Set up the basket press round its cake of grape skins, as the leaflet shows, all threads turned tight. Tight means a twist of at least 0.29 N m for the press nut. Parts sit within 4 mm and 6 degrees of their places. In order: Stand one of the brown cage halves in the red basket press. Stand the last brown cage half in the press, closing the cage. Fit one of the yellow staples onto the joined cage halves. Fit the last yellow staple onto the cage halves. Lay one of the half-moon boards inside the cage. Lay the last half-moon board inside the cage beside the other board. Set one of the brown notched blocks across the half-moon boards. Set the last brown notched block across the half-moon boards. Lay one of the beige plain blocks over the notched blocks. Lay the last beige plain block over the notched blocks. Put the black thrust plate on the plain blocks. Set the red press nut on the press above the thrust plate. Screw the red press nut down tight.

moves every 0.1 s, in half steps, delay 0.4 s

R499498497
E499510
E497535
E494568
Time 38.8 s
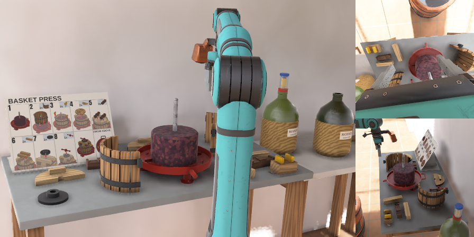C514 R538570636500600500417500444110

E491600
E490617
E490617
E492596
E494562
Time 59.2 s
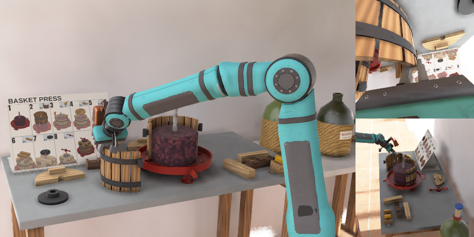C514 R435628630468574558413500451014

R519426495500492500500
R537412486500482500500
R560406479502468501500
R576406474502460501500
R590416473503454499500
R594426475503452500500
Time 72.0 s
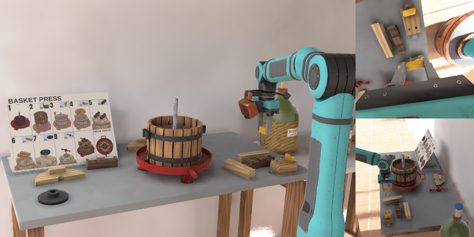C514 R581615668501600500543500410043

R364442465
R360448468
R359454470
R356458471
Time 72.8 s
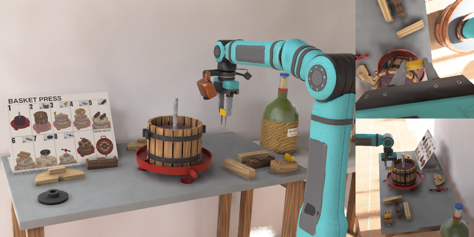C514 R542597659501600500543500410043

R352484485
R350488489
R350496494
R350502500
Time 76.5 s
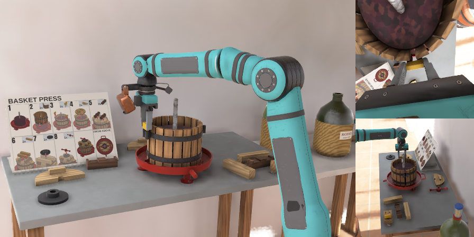C514 R472614658501600500542500409043

hold
hold
R501494498
R501474498
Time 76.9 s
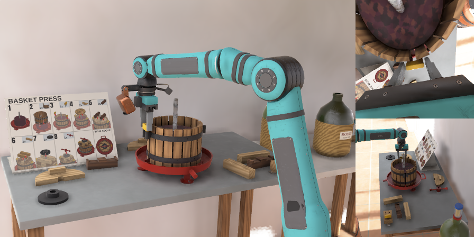C514 R472615658501600500542500409056

R503452497500502500503
R508436493500510500500
R517434488500522500500
R525440483500534500500
R534448480500544500505
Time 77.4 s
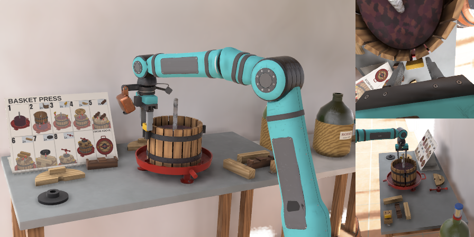C514 R472613658501600500542500409058

R542458477500548500500
R550464477500552500500
R558470478500552500500
R563474481500554500500
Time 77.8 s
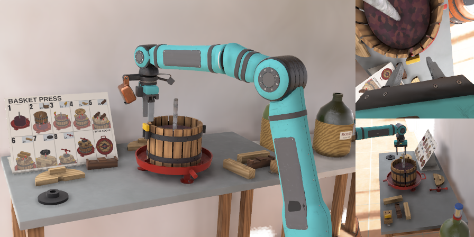C514 R474603656501600500528500404064

R571476483502552502500
R578480486500552500500
R590484492500552500500
R598488496500554500500
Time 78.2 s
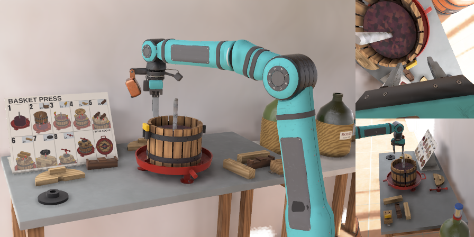C514 R481599653501600500504500400064

R610492499500554500500
R620496503500554500500
R627498508500552500500
R631504512502552499500
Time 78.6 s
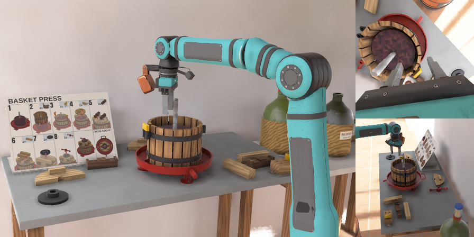C514 R493596651500600500476500403064

R632508516502552499500
R633510519502552499500
R631514522500552500500
R629516523500552500500
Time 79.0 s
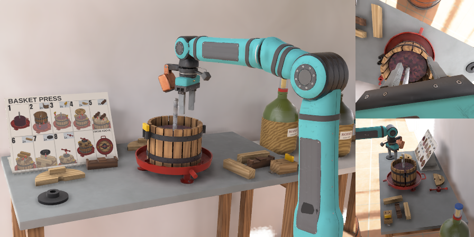C514 R511595652500600499449499414064

R624520523501554499500
R619522524501554498500
R614524525501552498500
R609524526501552498500
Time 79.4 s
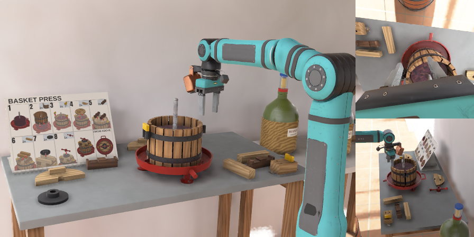C514 R532598655499600500427499432064

R604526526499552497500
R600526526501552498500
R595528526501552498500
R590528526501552498500
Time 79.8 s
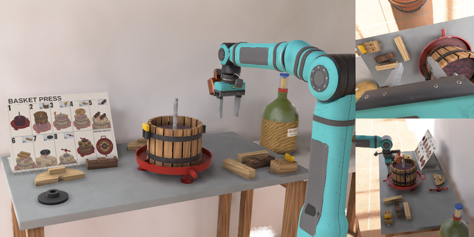C514 R550601659499600500410499456064

R587528525500554498500
R585530526500554500500
R582530526500554500500
R580530525500552500500
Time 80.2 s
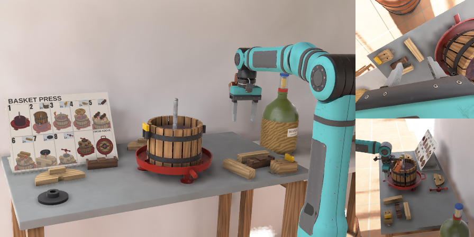C514 R566606663500600500402500482064

R578530524502552498500
R576530523502552498500
R575530524502552498500
R574532524500552500500
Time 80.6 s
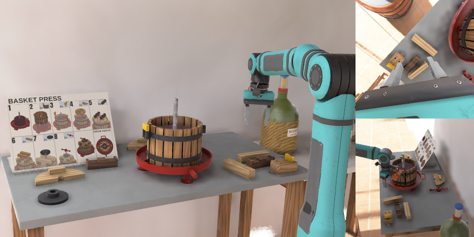C514 R580611668499600499401499515064

R571534524500552500500
R571536524500552500500
R570536523501554497500
R567536523501554497500
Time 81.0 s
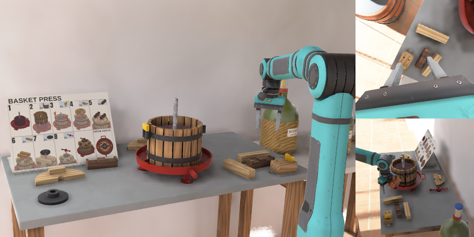C514 R591616672500600500408500539064

R567538522502552499500
R565540522501552499500
R561542521500550500500
R556542521501546498500
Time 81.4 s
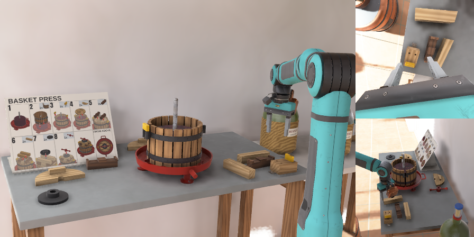C514 R603622676500600500425500566064

R545542516500536500500
R533540512501528498500
R520526505
hold
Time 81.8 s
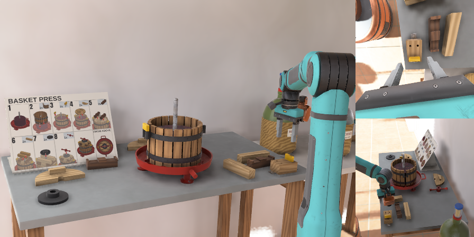C514 R612628680499600500443500582064

R503504499
hold
R499498497500500500500
R499498497
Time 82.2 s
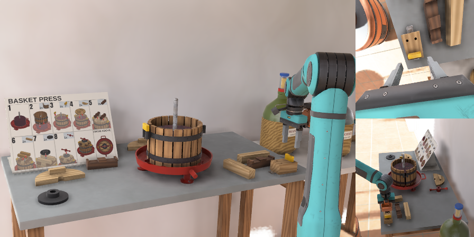C514 R617634682500600500457500590064

hold
hold
hold
R497498496
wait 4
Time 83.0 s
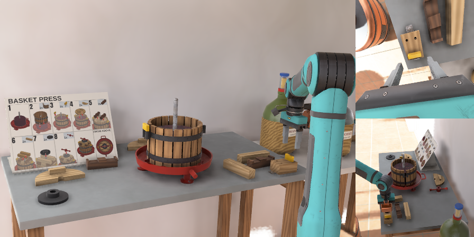C514 R617635682500600500457500590064

R499514497
R497534496
R497554496
R497564496
R497562496
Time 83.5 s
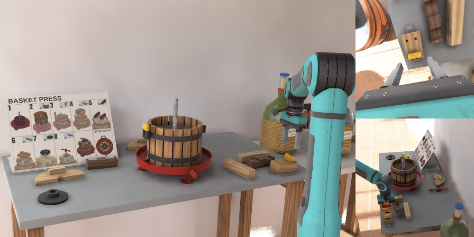C514 R617635682500600500457500590064

R499554497
R499534497
hold
R499504497
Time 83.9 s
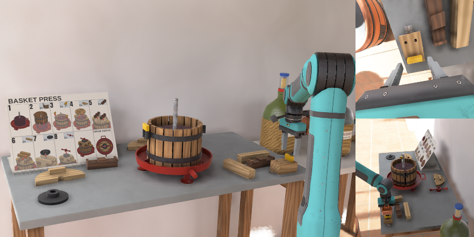C514 R617643682500600500457500590064

R499500497500500500460
R499498497500500500460
R499498497500500500460
R499498497500500500460
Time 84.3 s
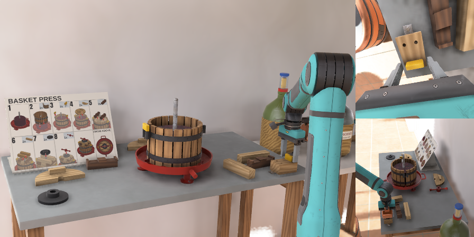C514 R617649682500600500457500590064

R499498497500500500490
R501498498500500500490
R501498498500500500490
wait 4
R499480497
R499462497
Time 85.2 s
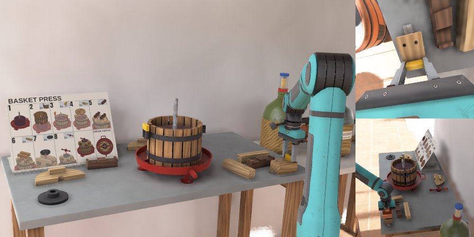C514 R617649682500600500457500590043

R499444497
R499434497
R495430497
R483428498
R454426498
R422424500
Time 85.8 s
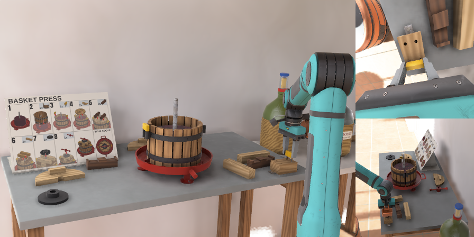C514 R617643681500600500457500590043

R393428502
R370434502
R360442501502502501500
R353450501
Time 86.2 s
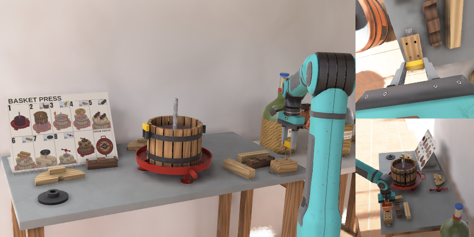C514 R611632682500600500457500590043

R352450503
R353448502
R355444503
R356438501499502502500
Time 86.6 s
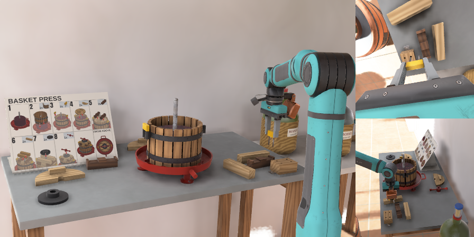C514 R591623682501600500457500590043

R356436501
R356434501
R357436500
R359438501
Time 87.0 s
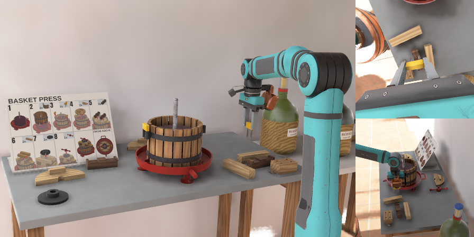C514 R571616683501600500458500591043

R366446500
R377456501
R399476500
R423492500
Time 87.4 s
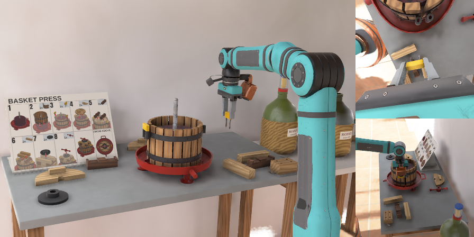C514 R549606683500600500458500591043

R454502499
hold
hold
hold
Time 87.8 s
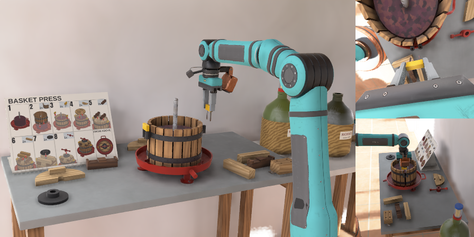C514 R530600684500600500458500591043

hold
R499508497
R499518497499500502500
R499528497
R499534497
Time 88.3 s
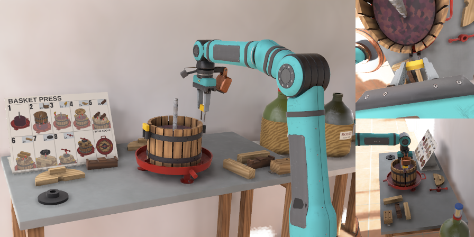C514 R526601684500600500458500591043

R501534498
R501534498
R501534498
R501534498
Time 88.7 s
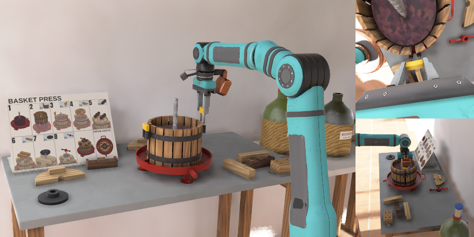C514 R526605684499600499458500591043

R501532498
R501528498
R501520498
hold
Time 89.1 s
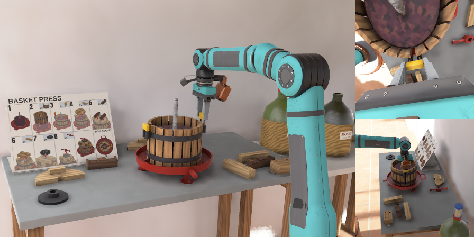C514 R526610684499600499458500591043

hold
hold
hold
R499498497500500500513
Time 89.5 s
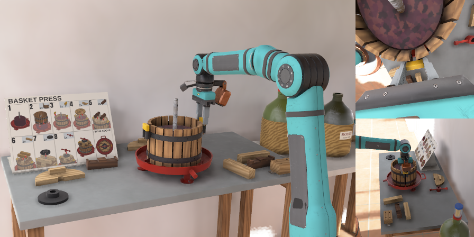C514 R526614684499600499458500591043

hold
hold
hold
R501486498
R501466498
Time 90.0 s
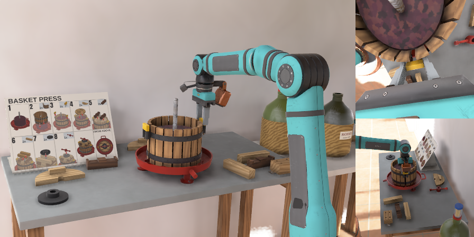C514 R526615684499600499458500591055

R500452500501496498500
R499450506502488496500
R496460514503476495495
R494470522505466494500
R493480526506458492495
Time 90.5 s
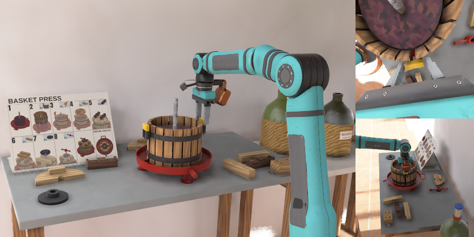C514 R526611684499600499458500591056

R493484528508452491500
R490490529508450491494
R489494532509450492500
R488498532509450492500
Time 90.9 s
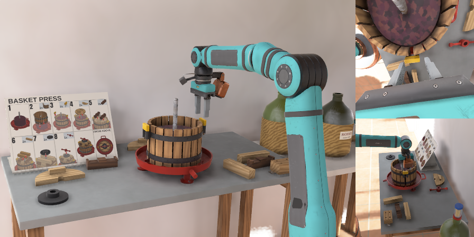C514 R525607686502600501447500585046

R490500533511450492500
R488502532512450492500
R489502531512450493500
R488502532513450494500
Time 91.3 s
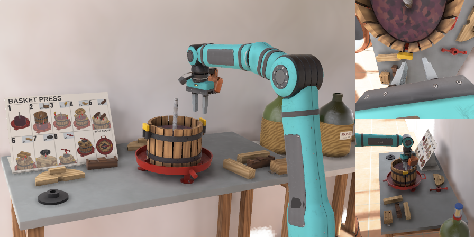C514 R524605691506600506427500568040

R485504531511450496500
R484506532512450497500
R483508533512450497500
R481510533514450498500
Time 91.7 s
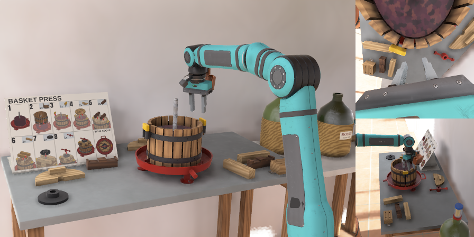C514 R522606697507599515410500543040

R481510531514450499500
R479512532514450500500
R477512531514450501500
R475516531514450502500
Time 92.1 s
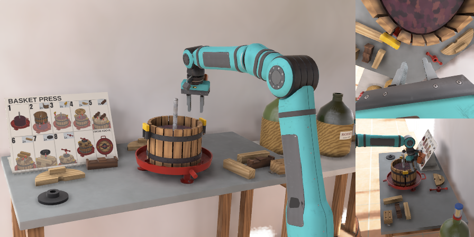C514 R519607702504598521402500520040

R473518531514450502500
R473520531512450503500
R470522533512450502500
R467524533511452505500
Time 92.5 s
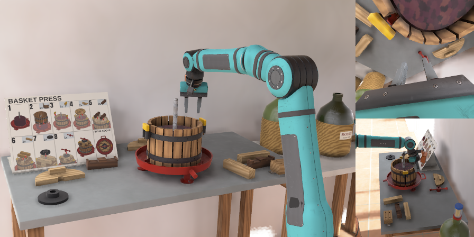C514 R516609707498596529400500493040

R464526533513452506500
R462526532512450507500
R460528534512450508500
R457530536511450509500
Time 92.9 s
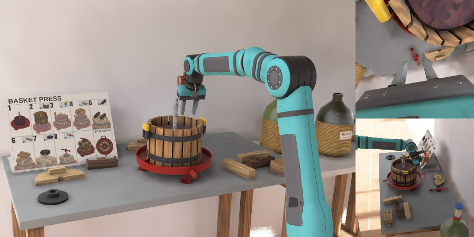C514 R511613712488594533406500467040

R457530537511450509500
R458528536510450510500
R459528539509450511500
R459526539509450511500
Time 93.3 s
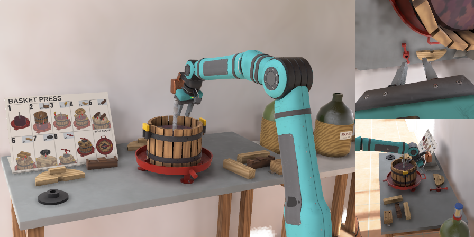C514 R505618718476591534418500443040

R457524539509450510500
R458524537507450512500
R458524538506450513500
R460524539505450513500
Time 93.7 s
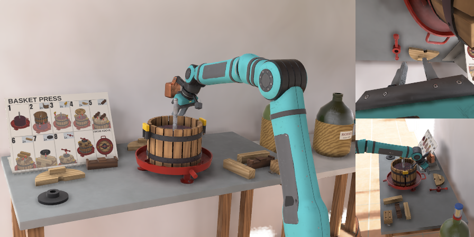C514 R499623724463588530436500423040

R459524538504450513500
R457524537505450513500
R458524537504450511500
R460524537501450512500
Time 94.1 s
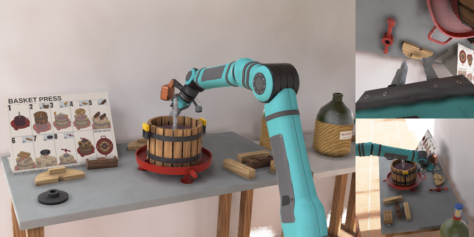C514 R492627730451584522459500409040

R460524536500450512500
R460526537500450514500
R458528534499450514500
R457530533498452514500
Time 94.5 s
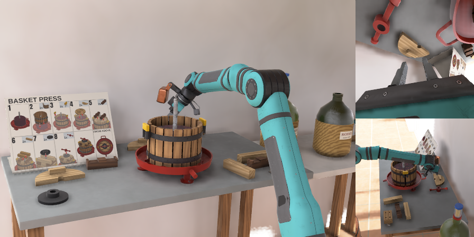C514 R485632737441580507488500401040

R459530529497454512500
R462532523498460512500
R466532515498468508500
R473526509498480506500
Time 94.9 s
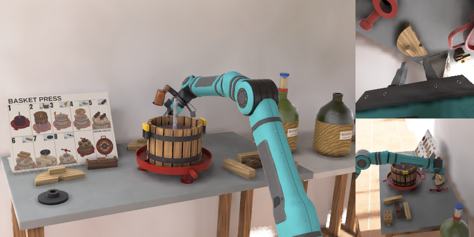C514 R479635742436576492512500401040

R482516503499488504500
hold
hold
R499498497500500500500
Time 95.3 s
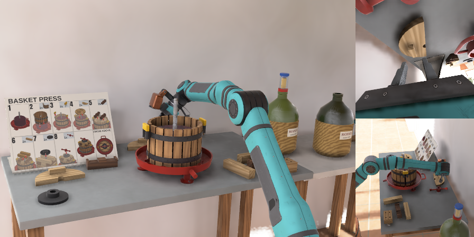C514 R473641747435572477534500406040

hold
hold
R489512494
R482528491
R471544487
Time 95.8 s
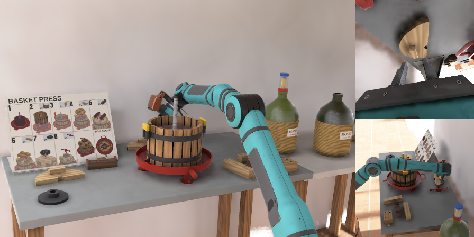C514 R472643747435572475536500407040

R467552485
R467550485
R473544487
R480528490
R489514494
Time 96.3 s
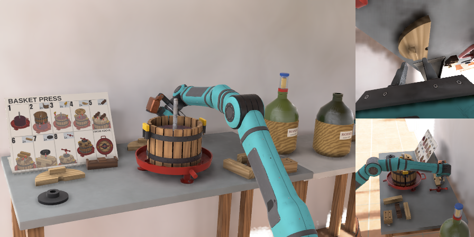C514 R470646746435572475536500407040

hold
R499498497500500500460
hold
hold
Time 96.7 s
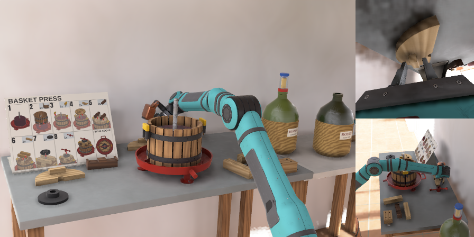C514 R465654744435572475536500407040

hold
hold
hold
R499476497
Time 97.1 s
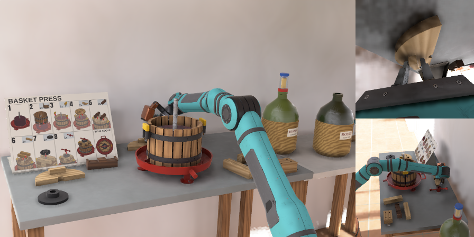C514 R465654744435572475536500407019

R502450494
R510416480
R519392462
R527378446
R532372433500498500500
R537372426
